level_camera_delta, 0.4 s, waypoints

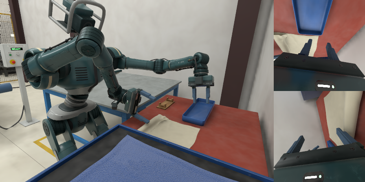R 60 286 648, 79 23 -56, -18 97 14, 110. L 316 269 728, -1 93 -37, 80 -21 -56, 48. Base. Camera 1248, 0 29 96, 100 -2 0

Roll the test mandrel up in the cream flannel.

R502517498500500500500 L500500500 B500500500
